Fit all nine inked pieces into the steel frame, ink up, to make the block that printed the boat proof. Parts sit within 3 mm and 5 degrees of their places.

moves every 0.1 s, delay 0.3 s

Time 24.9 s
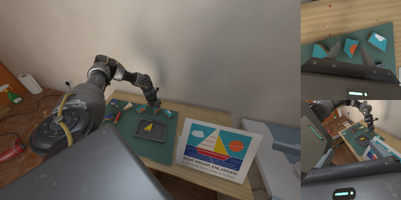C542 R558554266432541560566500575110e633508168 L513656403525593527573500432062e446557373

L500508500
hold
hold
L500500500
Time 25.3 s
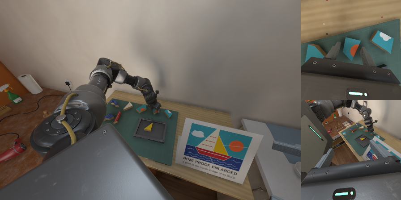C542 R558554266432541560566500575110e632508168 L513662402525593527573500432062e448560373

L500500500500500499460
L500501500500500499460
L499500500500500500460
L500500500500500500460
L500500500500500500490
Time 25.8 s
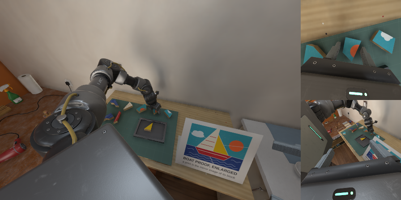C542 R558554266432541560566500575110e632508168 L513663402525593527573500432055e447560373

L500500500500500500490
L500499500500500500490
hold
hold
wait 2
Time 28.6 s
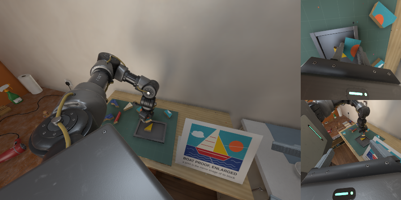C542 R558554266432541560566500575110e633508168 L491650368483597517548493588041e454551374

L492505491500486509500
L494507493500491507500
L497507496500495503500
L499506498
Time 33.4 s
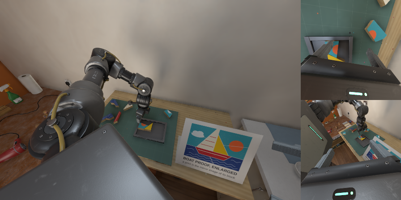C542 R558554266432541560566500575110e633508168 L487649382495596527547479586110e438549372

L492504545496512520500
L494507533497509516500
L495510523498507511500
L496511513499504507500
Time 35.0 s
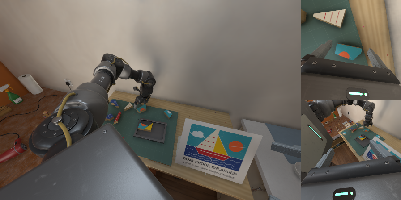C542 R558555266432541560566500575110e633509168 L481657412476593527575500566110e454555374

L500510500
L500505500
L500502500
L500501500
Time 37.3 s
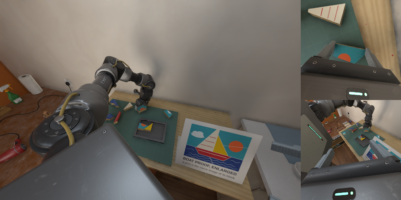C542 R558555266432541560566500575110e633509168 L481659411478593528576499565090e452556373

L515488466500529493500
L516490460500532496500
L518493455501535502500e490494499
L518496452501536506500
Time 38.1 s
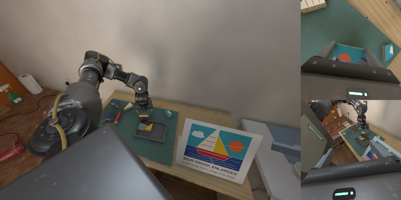C542 R558555266432541560566500575110e633509168 L492649384505594534600496497090e439550372

L502509492
L501506497
L501504500
L501503500
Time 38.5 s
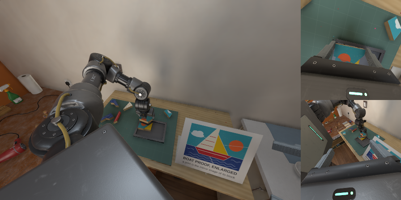C542 R558554266432541560566500575110e633508168 L495652376508593535597500476090e441554372

hold
hold
hold
hold
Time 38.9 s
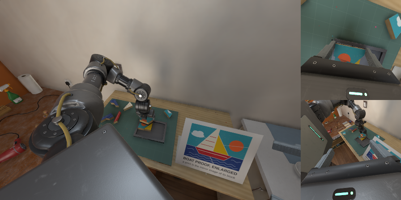C542 R558554266432541560566500575110e632508168 L495653376508593535597500476090e441554372

hold
hold
L500504500
L499507500501500500500
L500508499
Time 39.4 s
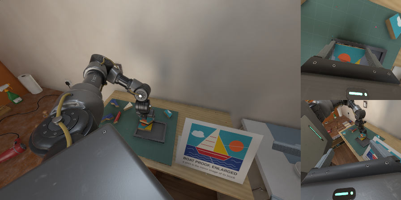C542 R558554266432541560566500575110e633508168 L495653376508593535597500476090e441554372

L501506498
L501505498
L500505499
L500507499
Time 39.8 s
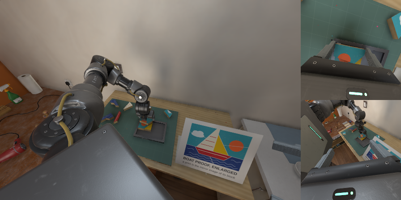C542 R558554266432541560566500575110e633508168 L495656376508593536597500476090e442556372

L500508500
L500508500
L499506501
L499503501
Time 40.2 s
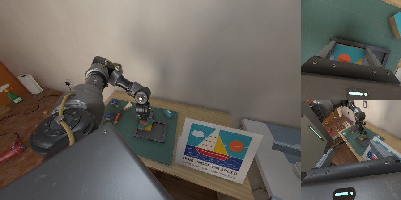C542 R558554266432541560566500575110e633508168 L495658376508593536597500476090e443558372

L499501501
L499500501
hold
L499501501
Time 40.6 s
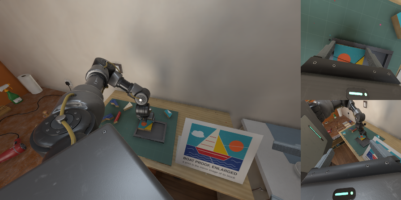C542 R558554266432541560566500575110e632508168 L495660376509593536597500476090e442559372

hold
L499501501500500500500
L499500501
hold
L499500501500500500510
hold
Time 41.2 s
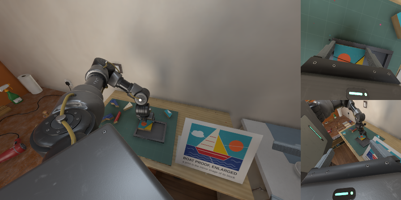C542 R558554266432541560566500575110e632508168 L495660376509593536597500476090e442559372

hold
hold
L500497500
L501490499
L504482501499498500500
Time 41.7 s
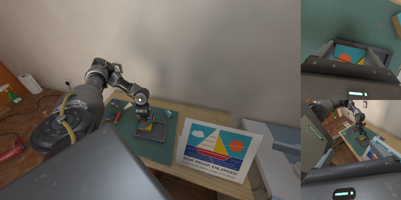C542 R558554266432541560566500575110e633508168 L495660376509593536597500476100e442559372

L511476504497495498500
L522476510495490496460
L536478517493484492460
L547484522493480490460e527491505
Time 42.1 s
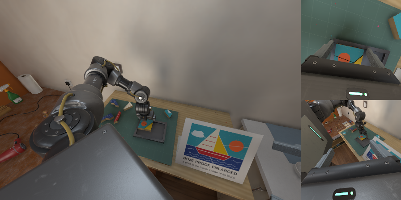C542 R558554266432541560566500575110e633508168 L497654377509594534598498480100e442556372

L552489525494478489470e535494503
L552494525493477491500e540498503
L550499524490476494500e546500502
L545502521487478499500e553504499
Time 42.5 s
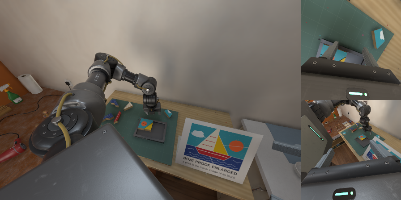C542 R558554266432541560566500575110e633508168 L512649384512595529599486502061e451552374

L538504517485481503500e554506496
L530506512485485505500e553505493
L523508509486488505500e550508492
L517507507489491505500
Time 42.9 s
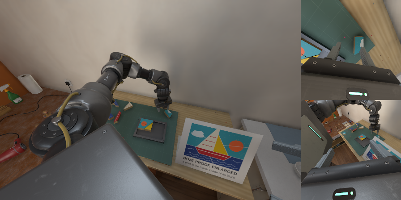C542 R558555266432541560566500575110e633509168 L530650393507599514593488535059e469554373

L511509504492493504500
L506509502
L503509501
L501506501500500500500
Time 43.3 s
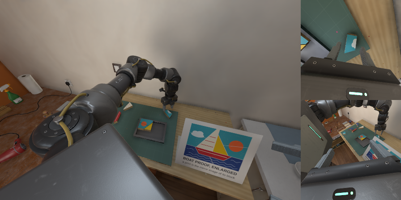C542 R558555266432541560566500575110e632508168 L537653395500600500588500547059e486557370

L500504501
L500502500
hold
hold
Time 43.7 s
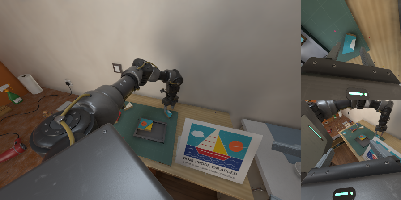C542 R558554266432541560566500575110e633508168 L537655395500600500588500547059e489559369

hold
L499504498
L499508497
L499511496
L499511497500501500500
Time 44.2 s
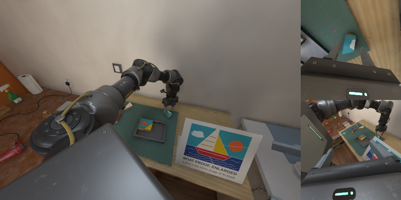C542 R558555266432541560566500575110e633508168 L537656395500600500588500547059e489559369

L499511498
L500510499
L500509500
L500507500
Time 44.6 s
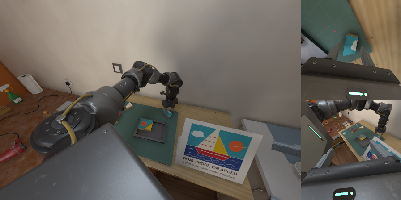C542 R558555266432541560566500575110e633509168 L537660394500600500589500546059e489562368

L500505500
L500503500
hold
hold
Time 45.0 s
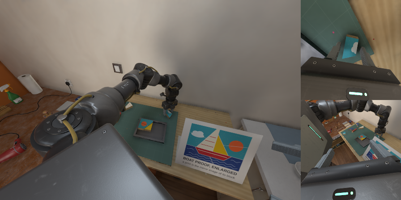C542 R558555266432541560566500575110e633508168 L537663394500600500589500546059e490564368

L500500500500500500460
L500500500500500500460
L500500500500500500460
L499500500500500500460
L500499500500500500490
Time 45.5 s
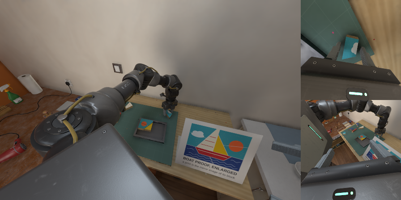C542 R558554266432541560566500575110e633508168 L537663394500600500589500546049e490564368

L500499500500500500490
L500499500500500500490
hold
hold
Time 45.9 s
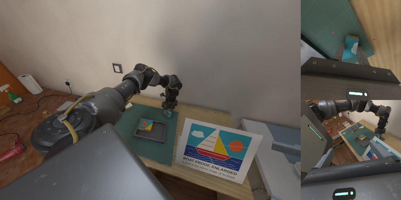C542 R558555266432541560566500575110e633509168 L537663394500600500589500546038e490564368

L500500500
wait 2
L500493500
L499486499500501500500
L498481497502507498500
L497481494505514497500
L495484492508522496500
L494487491511527496500
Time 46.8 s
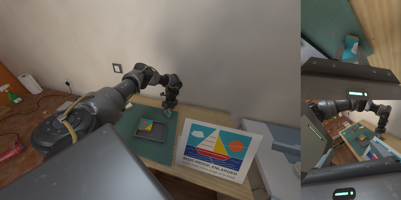C542 R558555266432541560566500575110e633509168 L537660394500600500589500546038e488561369

L493491490512530496500
L494492489513530496500e471487506
L493494488514530498500
L493494488514531499500
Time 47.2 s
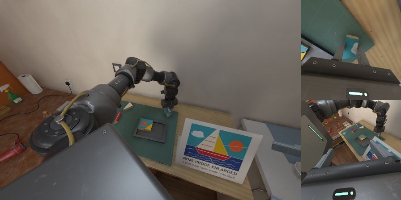C542 R558554266432541560566500575110e633509168 L535654391508599513599491512038e477556372

L492494487513532502500
L491495486512534504500
L491496485511535506500
L490497484509535509500
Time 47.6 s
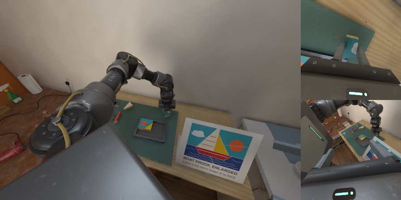C542 R558553266432541560566500575110e632508168 L532651387516596524597490476038e468551374

L489498483506535511500e499489501
L489498483503535513500e501490500
L489499483500534513500e498497501
L489501482497533514500e500501501
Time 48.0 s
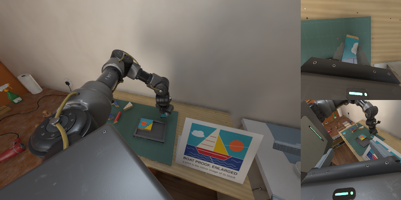C542 R558554266432541560566500575110e633508168 L529649381520594529576504435038e466549374

L489501483495532513500
L490501484494530513500
L489503484492530512500
L490502484492529511500
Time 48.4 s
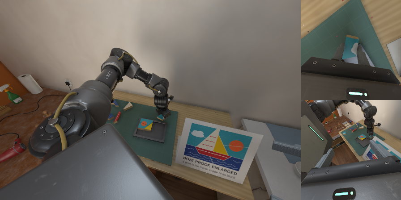C542 R558554266432541560566500575110e633508168 L525650375515597521539514409038e465548374

L491502486492527509500
L492503488493523507500e503506500
L493505491494518505500
L495507493496513503500
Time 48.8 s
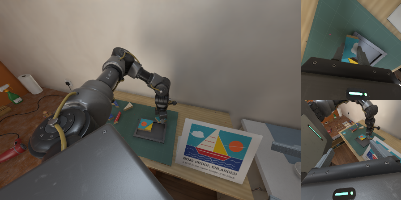C542 R558555266432541560566500575110e633509168 L520651368504600506496506400038e468547374

L497507496498508501500
L500506498
L500504499
hold
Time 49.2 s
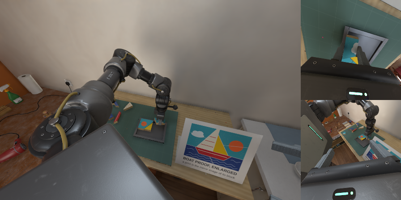C542 R558555266432541560566500575110e633509168 L519653365500600500477500403038e469550374

L500501500
hold
hold
hold
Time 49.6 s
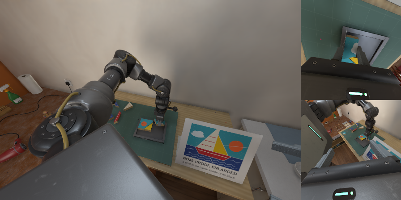C542 R558555266432541560566500575110e633509168 L518655365500600500476500403038e469550374

hold
L499506499
L499511500501500500500
L499515500
L500513500
L501512500
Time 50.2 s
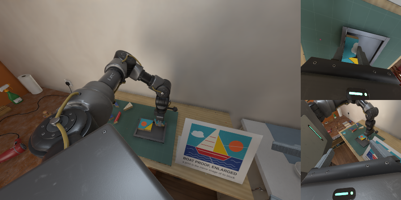C542 R558555266432541560566500575110e633509168 L518657365500600500476500403038e469552374

L501509501
L502505501
L502502501
L502501501
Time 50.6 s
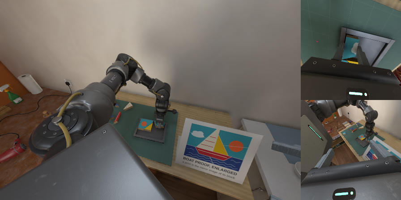C542 R558555266432541560566500575110e633509168 L519661365500600501476501403038e470555373

hold
hold
hold
L500501501500500500510
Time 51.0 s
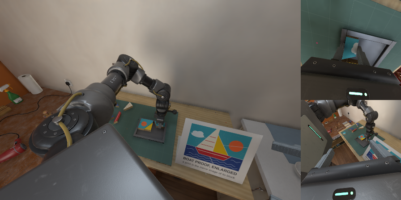C542 R558555266432541560566500575110e633509168 L519662366500600501476501403038e471555373

hold
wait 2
L500499499
L500493499
L499486499501499500500
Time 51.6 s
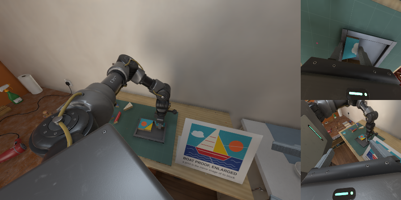C542 R558555266432541560566500575110e633509168 L519662366500600500476500403048e471555373

L492477499501494499500
L483473498503488498521
L468473497505480496500
L457478495507473494500
